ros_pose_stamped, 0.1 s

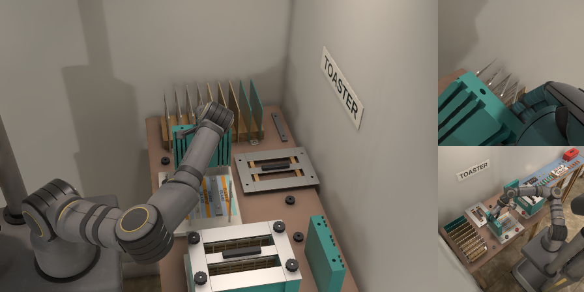R 411 240 171, -2 25 -97, 4 97 25, 25, tips 13 19 104, 18 57 105, 3 57 105. Base. Camera 275 -780 1009, 13 75 -65, 99 -17 0
pose: {position: {x: 0.4109, y: 0.2396, z: 0.1711}, orientation: {x: -0.020, y: -0.992, z: -0.127, w: 0.014}}
gripper: {position: 0.0252}
thumb: {thumb_x: 0.0125, thumb_y: 0.0190, thumb_z: 0.1041}
index: {index_x: 0.0181, index_y: 0.0567, index_z: 0.1051}
middle: {middle_x: 0.0032, middle_y: 0.0570, middle_z: 0.1053}
base: {forward: 0.0000, left: 0.0000, turn_left: 0.000}

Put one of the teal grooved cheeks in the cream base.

pose: {position: {x: 0.4105, y: 0.2402, z: 0.1387}, orientation: {x: -0.020, y: -0.992, z: -0.127, w: 0.013}}
gripper: {position: 0.0106}
thumb: {thumb_x: 0.0146, thumb_y: 0.0405, thumb_z: 0.0980}
index: {index_x: 0.0168, index_y: 0.0439, index_z: 0.1009}
middle: {middle_x: 0.0034, middle_y: 0.0495, middle_z: 0.1026}
base: {forward: -0.0001, left: 0.0001, turn_left: 0.000}
